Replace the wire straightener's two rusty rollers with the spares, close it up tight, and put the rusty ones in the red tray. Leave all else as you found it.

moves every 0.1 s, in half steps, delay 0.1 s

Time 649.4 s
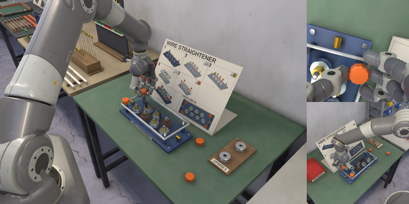C537 R480658486500600500544500590026t500476676i530516676m500526678r470514676e447538408

R498500504500388502500e527500489
R496500504500390500500
R496500502500392500500
R496500502500392502500
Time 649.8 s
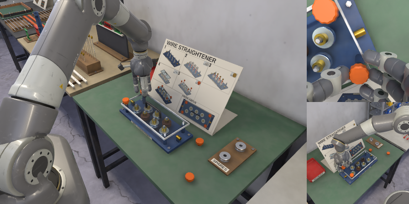C537 R480658486501600500462500592027t500476676i530516676m500526678r470514676e453538406

R496500502500394502500
R494500503500394500500
R494500501500394500500
R494500501498394502500
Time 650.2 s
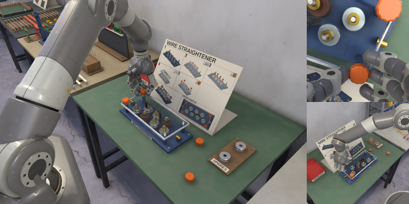C537 R480657487501600501406500535027t500475676i530516676m500526678r470514676e460538403

R494500501498394500500
R494500499500394500500
R494500499500394502500
R496500498498394502500
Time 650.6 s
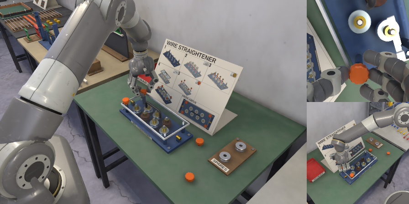C537 R480657487500600500410500456027t500475676i530516676m500526678r470514676e467540401

R496500498500410500500
R496500496500452500500
hold
hold
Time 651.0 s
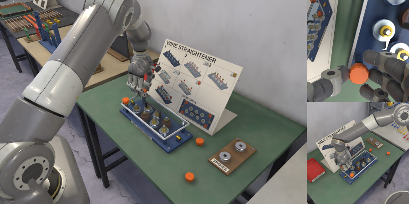C537 R480657487500600500437500423027t500476676i530516676m500526678r470514676e470541400

R498500496500508500500t500509497m500491498
R498500496500518500500t500504499m500496499
R498500496500542500500t500499500m500501500
R498500496500568500500t500498500i500502500m500502500r500502500
